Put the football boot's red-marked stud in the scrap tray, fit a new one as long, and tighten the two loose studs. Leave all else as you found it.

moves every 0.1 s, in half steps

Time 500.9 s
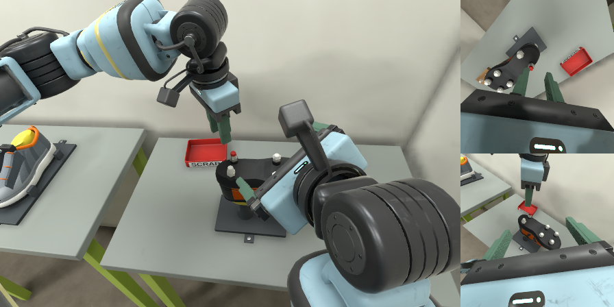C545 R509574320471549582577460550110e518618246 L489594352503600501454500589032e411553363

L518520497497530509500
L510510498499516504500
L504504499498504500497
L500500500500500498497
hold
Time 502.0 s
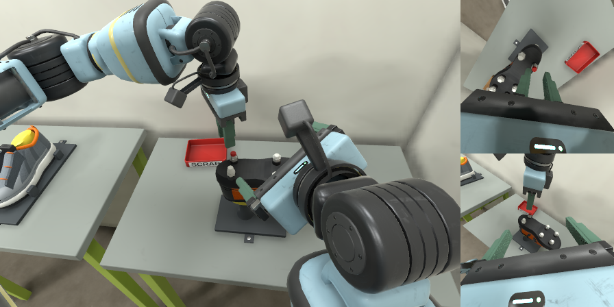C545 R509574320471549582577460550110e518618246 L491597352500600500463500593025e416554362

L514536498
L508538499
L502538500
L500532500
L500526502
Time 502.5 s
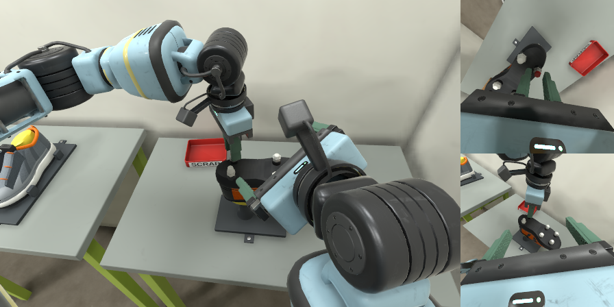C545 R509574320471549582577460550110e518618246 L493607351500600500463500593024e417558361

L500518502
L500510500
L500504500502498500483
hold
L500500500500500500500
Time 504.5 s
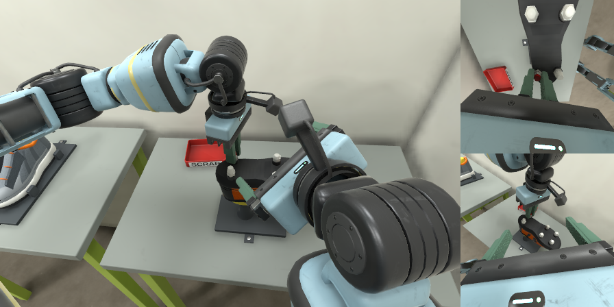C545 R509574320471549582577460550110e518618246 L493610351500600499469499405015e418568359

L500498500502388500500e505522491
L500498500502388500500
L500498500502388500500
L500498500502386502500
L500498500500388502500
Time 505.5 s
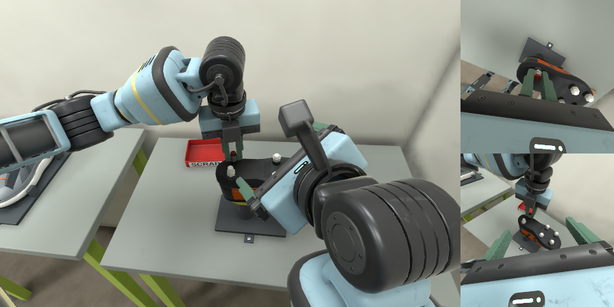C545 R509574320471549582577460550110e518618245 L493610352501600500598500521015e420579353

L500498500500388500500
L500498500500388500500
L500498500500394500500
L500498500502434500500
L500498500502476500500
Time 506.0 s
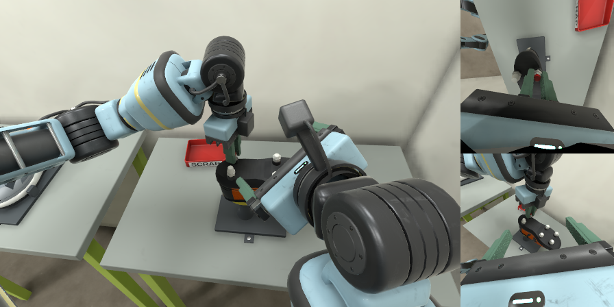C545 R509574320471549582577460550110e518618245 L493610352500600500543500590015e422583350

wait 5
L500496500
hold
hold
L500496500500500500510
hold
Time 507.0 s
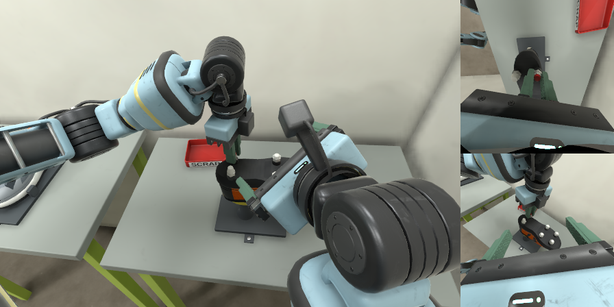C545 R509574320471549582577460550110e518618245 L493609352500600500541500591019e422583350

hold
L500502498
L502502498500526500500e489472520
L502500500500572500500e477428544
L498498502500604500500e473396553
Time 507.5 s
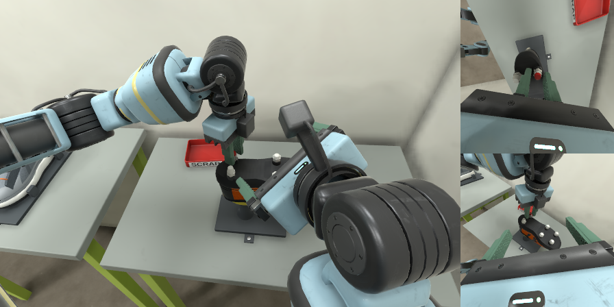C545 R509574320471549582577460550110e518618245 L494609351500600501562499578025e420575355

L496500503498614502500e480414538
L496500503498616502500
L500500500498616500500
L500498500498618500500
L500500500498618500500
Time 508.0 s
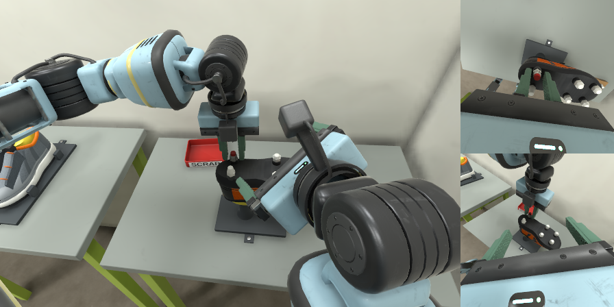C545 R509574320471549582577460550110e518618246 L493609351500600500598500481025e417563360

L500500500500616500500
L500500500500616500500
L500500500498616500500
L498500500498616500500
L498500500500616500500
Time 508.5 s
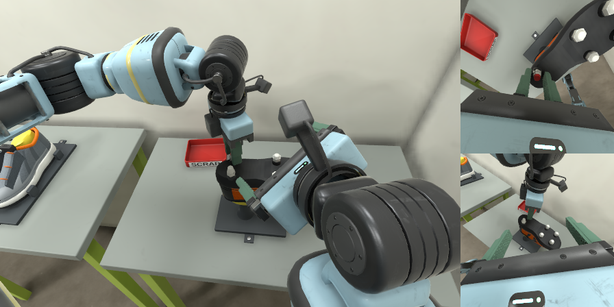C545 R509574320471549582577460550110e518618246 L493609351500600499529500404025e417560361

L500498500500616500500
L502498500500616500500
L500500500498616500500
L500500500498618500500
L500500502500618500500
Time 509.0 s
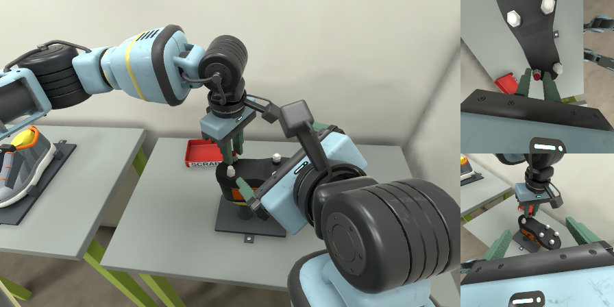C545 R509574320471549582577460550110e518618246 L493609351500600500428500430025e417557361

L500500500500616500500
L500500500500616502500
L500500500500616502500
L500500500498616500500
L500500500498614500500
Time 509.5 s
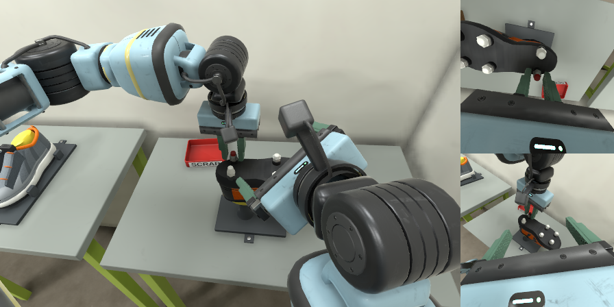C545 R509574320471549582577460550110e518618246 L493609351500600500405500531025e417555362

L500500500498608500500
L500500500500584500500
L500500500500548500500
L500500500500520502483
hold
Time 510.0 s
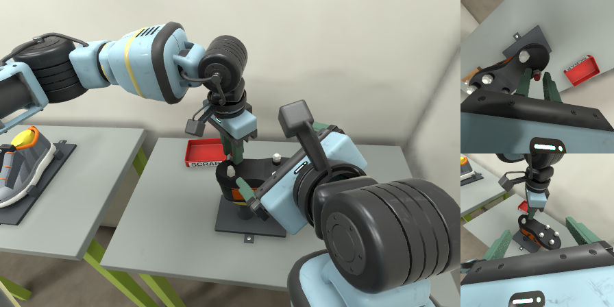C545 R509574320471549582577460550110e518618246 L493609351500600500442500581019e417554362

L500500500500500500500
hold
L500500500500474500500
L500500500500428500500
L500500500502394498500
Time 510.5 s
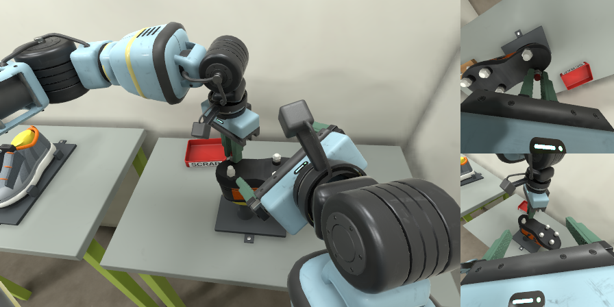C545 R509574320471549582577460550110e518618246 L493609351499600500424499565015e417554361

L500500500502386498500
L500500500500384500500e500500498
L500500500500384500500
L500500500502382500500
L498500500502382500500
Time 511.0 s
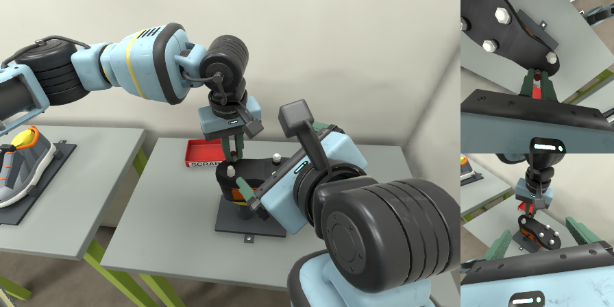C545 R509574320471549582577460550110e518618245 L493609351499600499407499463015e417555361

L498500500502382500500
L498500500502384500500
L498500500502384500500
L498500500502384500500
L498500500502384502500
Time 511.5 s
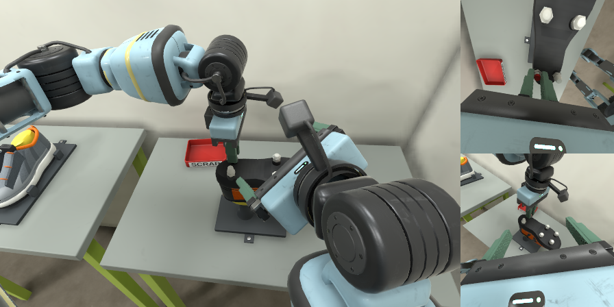C545 R509574320471549582577460550110e518618245 L493609351501600499490499401015e417558361

L498500500502382502500
L498500500502382500500
L498500500502384500500
L498500500500384502500
L500500500500384502500
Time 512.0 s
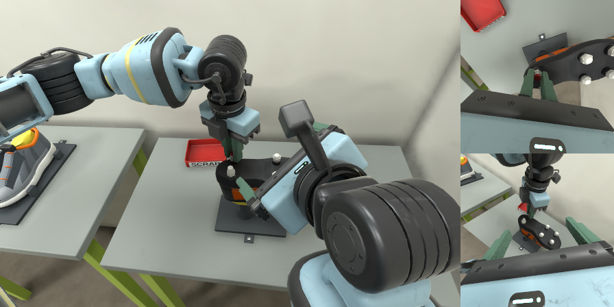C545 R509574320471549582577460550110e518618245 L493609352501600499584499445015e417561360

L500500500502384500500
L500500498502382500500
L500500500500382500500
L500500500500384500500
L500500500500384500500
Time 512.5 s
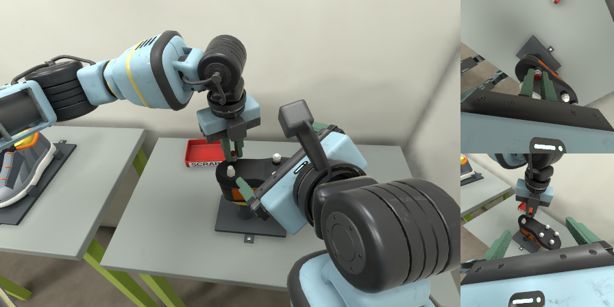C545 R509574320471549582577460550110e518618245 L493609352501600500587499549015e417564360

L500500500500384500500
L500500500500410502500
L500500500500456502500
hold
hold
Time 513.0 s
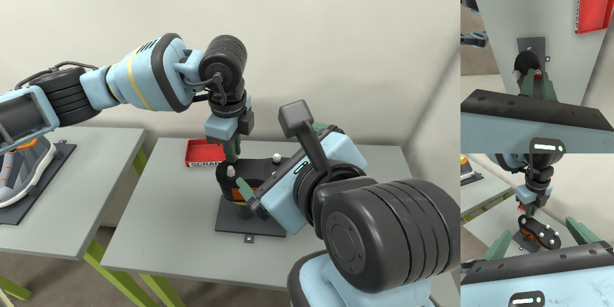C545 R509574320471549582577460550110e518618245 L493609352500600500541500591015e418566359

L500500500500500500500
hold
L500500500500500500510
L500500500500500500509
hold
hold
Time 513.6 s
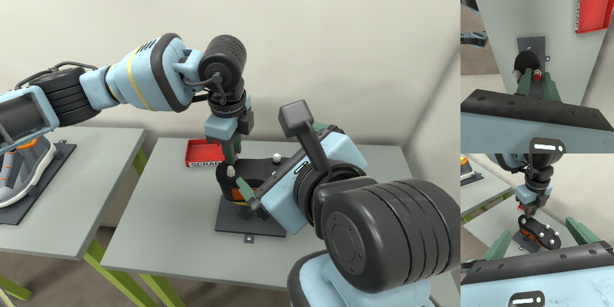C545 R509574320471549582577460550110e518618245 L493609352501600500541500591024e417566359

L500500500500526502500
L500500500500572502500
L500498500500606500500
L500498500498616500500
L500500500498616500500
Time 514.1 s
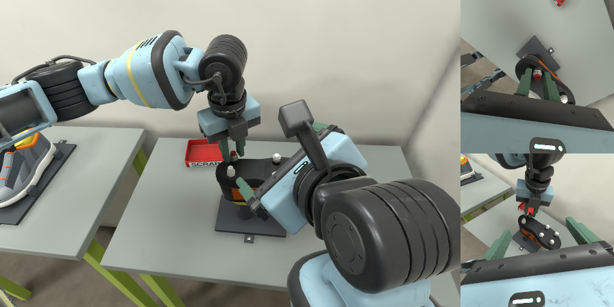C545 R509574320471549582577460550110e518618245 L493609352500600500594500535024e417564359

L500500500500616500500
L500500500500616500500
L500500500498616500500
L500500500498616500500
L500500500500616500500
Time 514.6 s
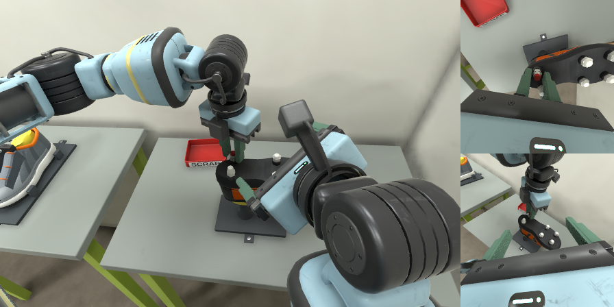C545 R509574320471549582577460550110e518618245 L493609351500600500575500433024e417560360

L500500500500618500500
L500500500498618500500
L500500500498616500500
L500500500500616500500
L500500500500616500500
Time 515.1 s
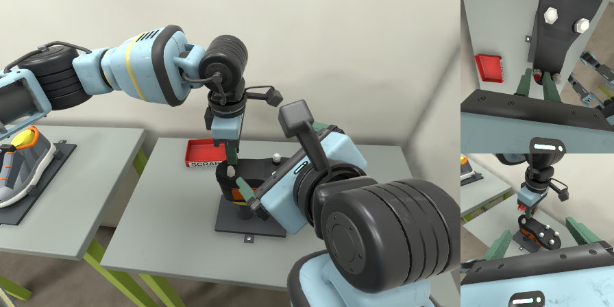C545 R509574320471549582577460550110e518618245 L493609351500600500475500403024e417558361

L500500500500616500500
L500500500498618500500
L500500500498618502500
L500500500500616500500
L500500500500616500500
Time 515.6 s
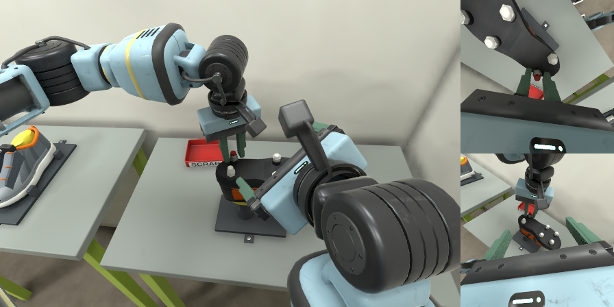C545 R509574320471549582577460550110e518618245 L493609351500600500403500477024e417555361

L498500500498618500500
L500500500498618500500
L500500502500612500500
L500498500500606500500
L500500500500584502500
